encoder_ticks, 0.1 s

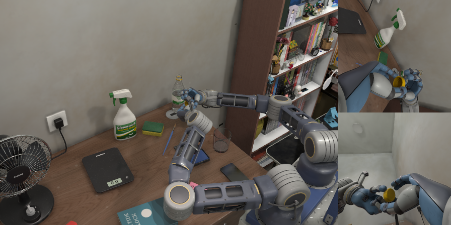R joints 40 106 94 75 19 61 -60, 743 11 254, -46 88 5, 60 27 75, 47, tips 13 9 105, 20 69 105, 5 69 105, -8 34 55. L joints 59 92 102 126 52 -51 -9, 738 26 256, 47 -88 -5, -65 -38 65, 17, tips 13 -18 105, 13 -58 106, 6 -38 54, -8 -36 48. Torso joints 458. Camera -73 1008 1263, 52 -56 -64, -72 -69 2
2504,3250,3113,2900,2260,2747,1365,47,13,9,105,20,69,105,5,69,105,-8,34,55,2714,3100,3210,3481,2639,1471,1948,17,13,-18,105,13,-58,106,6,-38,54,-8,-36,48,458

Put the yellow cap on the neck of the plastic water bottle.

2503,3251,3112,2903,2261,2744,1363,48,13,9,105,20,69,105,5,69,105,-8,34,55,2714,3101,3209,3481,2638,1471,1948,1,13,-25,104,13,-51,104,6,-38,55,-8,-36,48,458
